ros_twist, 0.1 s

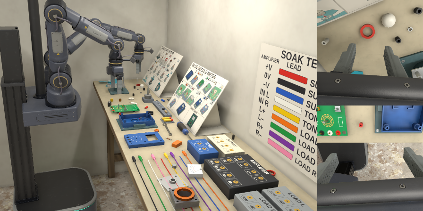R 321 -300 168, 0 0 -100, 0 -100 0, 110. L 635 267 107, -1 0 -100, -51 -86 1, 47. Base. Camera -88 -1841 646, 36 87 -34, 93 -38 3

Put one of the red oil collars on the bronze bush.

right_twist: {linear: {x: 0.000, y: 0.000, z: 0.000}, angular: {x: 0.00, y: 0.00, z: 0.00}}
right_gripper: {position: 0.110}
left_twist: {linear: {x: 0.002, y: 0.006, z: -0.102}, angular: {x: 0.03, y: -0.04, z: 0.08}}
left_gripper: {position: 0.047}
cmd_vel: {linear: {x: 0.000, y: 0.000}, angular: {z: 0.00}}
